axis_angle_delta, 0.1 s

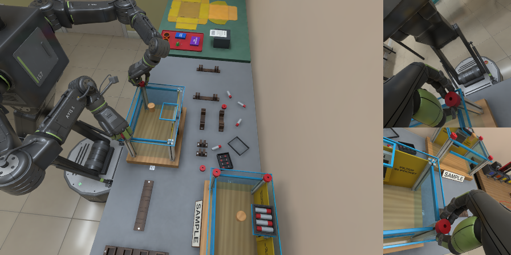R 420 -182 212, -1 0 -100, 85 -53 0, 22, tips 15 28 125, 24 66 125, 6 65 125, -10 42 56, -22 42 51. L 423 97 213, 0 0 -100, 99 14 0, 21, tips 14 -27 124, 24 -65 126, 6 -61 125, -10 -42 56, -22 -42 51. Base. Camera 701 -570 892, -3 55 -83, 100 9 3

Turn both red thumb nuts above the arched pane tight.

right position: 0.0 0.0 -0.1; rotation: 0.00 0.01 1.00 12.0; gripper: 2.9; thumb: 0.0 -0.4 0.0; index: 0.0 0.3 0.0; middle: 0.0 0.3 0.0; ring: 0.0 0.0 0.0; little: 0.1 -0.1 0.1
left position: 0.0 0.1 -0.1; rotation: 0.00 0.01 1.00 12.0; gripper: 3.1; thumb: 0.1 0.5 0.0; index: 0.0 -0.5 0.0; middle: 0.0 -0.8 0.0; ring: 0.0 0.1 0.1; little: 0.1 0.1 0.1
base: 0.0 0.0 0.0
